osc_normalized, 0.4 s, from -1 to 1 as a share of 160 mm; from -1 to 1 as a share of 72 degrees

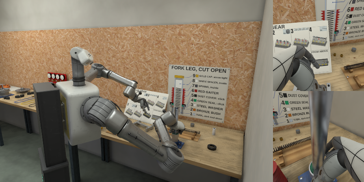R 696 -73 98, 16 50 -85, 94 -35 -3, 13, tips 16 30 122, 18 72 122, 7 47 72, -11 44 64. L 664 240 172, 28 -41 -87, -82 -58 1, 31, tips 13 -18 134, 17 -83 135, 6 -47 80, -11 -44 71. Base. Camera -209 -1008 741, 51 82 -26, 85 -53 0

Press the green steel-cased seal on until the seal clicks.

[-0.003, 0.000, 0.012, 0.000, 0.000, 0.000, 0.73, -0.008, -0.027, 0.007, -0.006, 0.024, 0.011, 0.000, 0.004, 0.005, 0.000, 0.005, 0.008, -0.003, -0.001, 0.003, 0.000, 0.000, 0.000, 0.40, 0.000, 0.000, 0.000, 0.000, 0.000, 0.000, 0.000, 0.000, 0.000, 0.000, 0.000, 0.000, 0.000, 0.000, 0.000]
